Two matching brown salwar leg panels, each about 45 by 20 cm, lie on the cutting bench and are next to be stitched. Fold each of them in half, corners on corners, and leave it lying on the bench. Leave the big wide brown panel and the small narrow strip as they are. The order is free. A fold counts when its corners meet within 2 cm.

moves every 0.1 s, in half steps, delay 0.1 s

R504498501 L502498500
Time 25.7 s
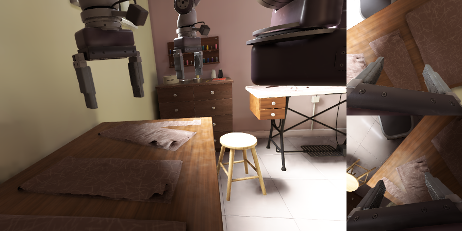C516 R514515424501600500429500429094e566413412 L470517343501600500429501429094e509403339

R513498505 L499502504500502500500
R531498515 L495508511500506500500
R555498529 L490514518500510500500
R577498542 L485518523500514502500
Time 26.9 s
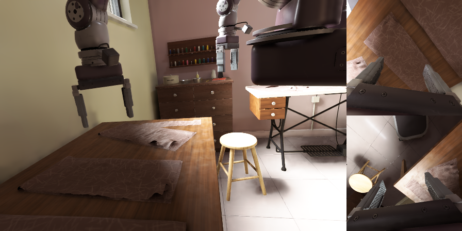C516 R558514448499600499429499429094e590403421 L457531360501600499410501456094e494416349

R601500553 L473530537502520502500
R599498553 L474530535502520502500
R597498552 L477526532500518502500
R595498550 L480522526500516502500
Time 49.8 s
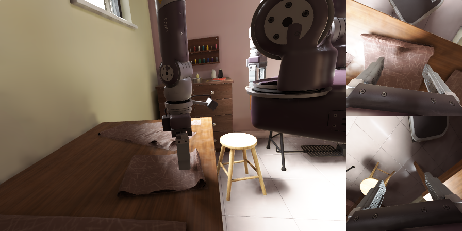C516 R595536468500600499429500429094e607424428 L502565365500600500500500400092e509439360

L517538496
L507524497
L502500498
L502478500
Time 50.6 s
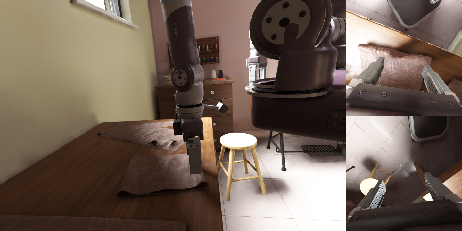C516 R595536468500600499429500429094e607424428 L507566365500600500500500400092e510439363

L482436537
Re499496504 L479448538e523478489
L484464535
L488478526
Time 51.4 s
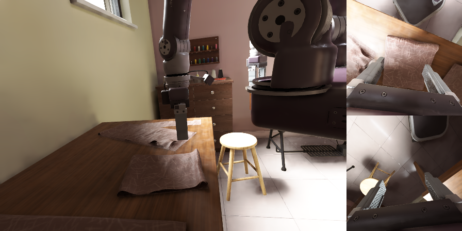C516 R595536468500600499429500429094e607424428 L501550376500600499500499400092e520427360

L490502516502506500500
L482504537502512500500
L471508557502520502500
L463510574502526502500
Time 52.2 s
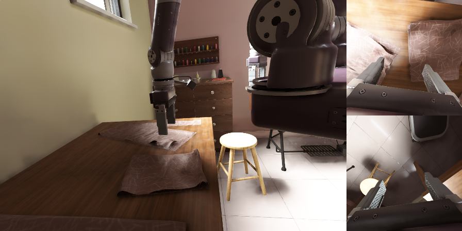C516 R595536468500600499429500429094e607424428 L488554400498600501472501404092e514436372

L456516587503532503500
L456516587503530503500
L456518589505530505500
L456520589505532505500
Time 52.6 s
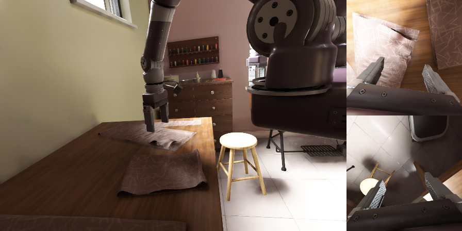C516 R595536468500600499429500429094e607424428 L477558422497600504448502415092e508449384

L456524587503532505500
L457528585503532505500
L459532581503530505500
L461538575503530507500
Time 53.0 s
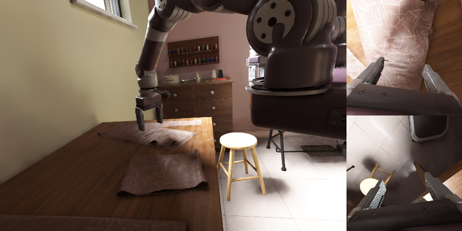C516 R595536469500600499429500429094e607424428 L469563439496600506431501428092e505461391

L471540555503524505500
L482540533503518505500
L491530514503510503500
L498520502
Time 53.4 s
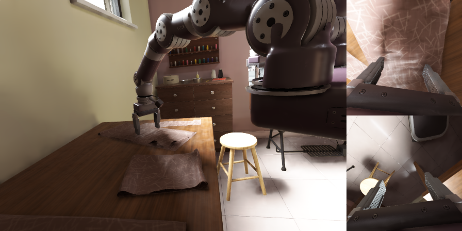C516 R595536469500600499429500429094e607424428 L463573450494600507420500440092e502481397

L500514498
L500512498
L500508500
L500504498
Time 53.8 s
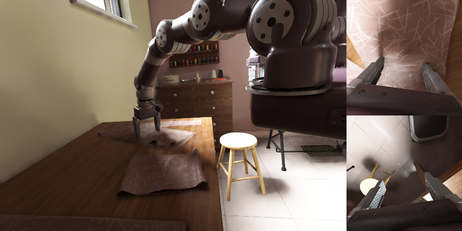C516 R595536468500600499429500429094e607424428 L463575450494600508420500440092e502482397

L500504498
hold
hold
L503504488500492502500
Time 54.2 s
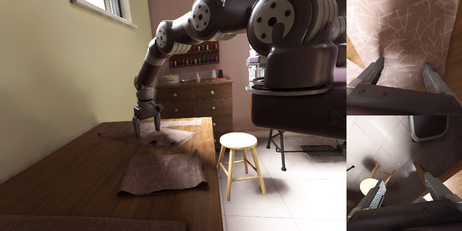C516 R595536468500600499429500429094e607424428 L463575450494599508420500440092e502483397

L507506479500484500500
L509506469500476500500
L511506459500470500500
L514506456500466500500
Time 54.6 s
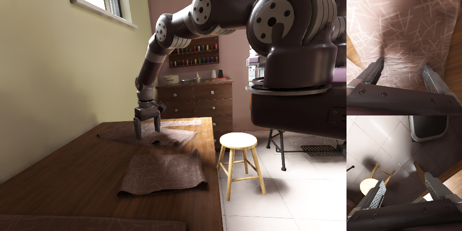C516 R595536469500600499429500429094e607424428 L464575446492599508429500430092e502479397

L514506456498466500500
L514506456498466498500
L512506456500464498500
L512506456500464500500
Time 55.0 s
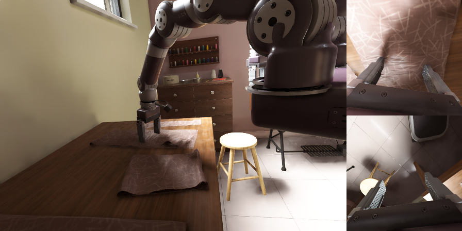C516 R595536469500600499429500429094e607424428 L467575438491599506449500414092e503472394

L514506454498466498500
L514506456498466498500
L511506457500466498500
L510506463500472498500
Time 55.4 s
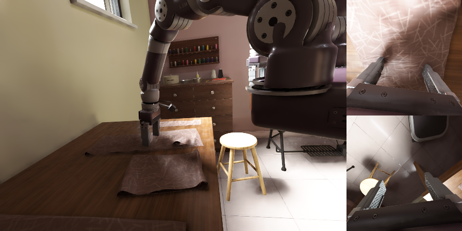C516 R595536468500600499429500429094e607424428 L469575430489599503472500404092e504467392

L510506472500478498500
L508506481
L504506491500496500500
hold
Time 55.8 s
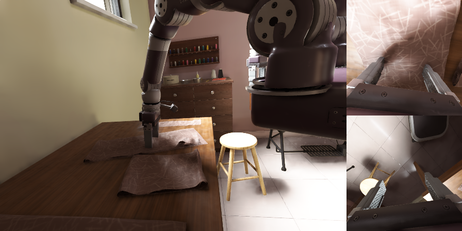C516 R595536468500600499429500429094e607424428 L470575425489599502484500401092e504465390

hold
L495496493502506498500
L485486493502514498500
L469476493504520499500
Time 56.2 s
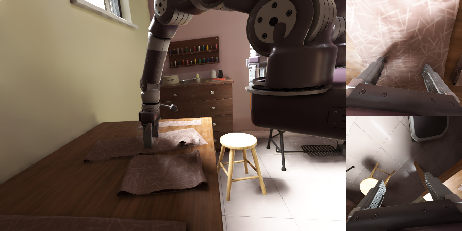C516 R595536469500600499429500429094e607424428 L469575425490599502481500402092e504464390

L455470492508528500495
L444472492508532502500
L443478491508532502489
L441482491507532504500
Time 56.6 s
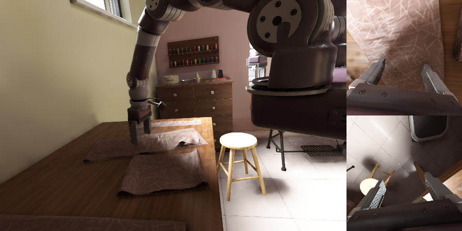C516 R595536468500600499429500429094e607424428 L459569423491599510461505408076e499462385

L439484490509534506490
L441488491509534506500
L439490490509532506493
L439492490508532508500
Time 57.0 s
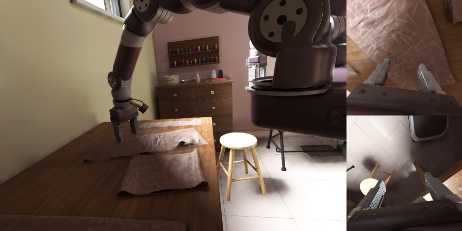C516 R595536468500600499429500429094e607424428 L444566422492598520436510424059e490465379

L439494490508532510500
L439494490508532512500
L441494491508532512500
L443496491508532512500
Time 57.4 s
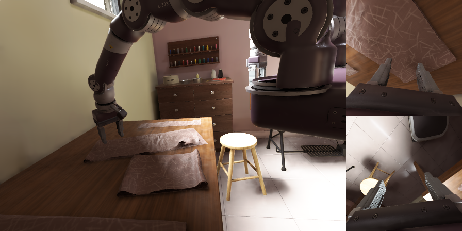C516 R595536468500600499429500429094e607424428 L432565420490596527421509440059e486469375

L443496491509530514500
L444498492507528514500
L450498493507528514500
L462498496506522511500
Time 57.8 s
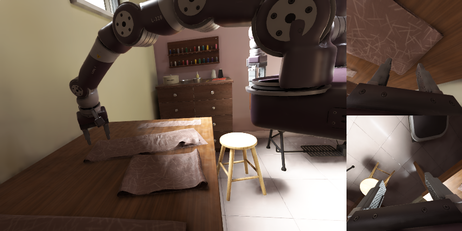C516 R595536468500600499429500429094e607424428 L418565419489593536407503463059e479480370

L472498496504514509500
L486498497503508505500
hold
hold
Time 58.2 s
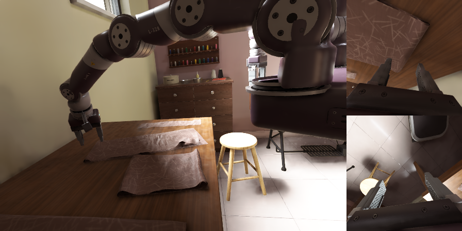C516 R595536468500600499429500429094e607424428 L414565418488591539405500470059e478484368

hold
hold
hold
L502496500
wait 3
L502508498
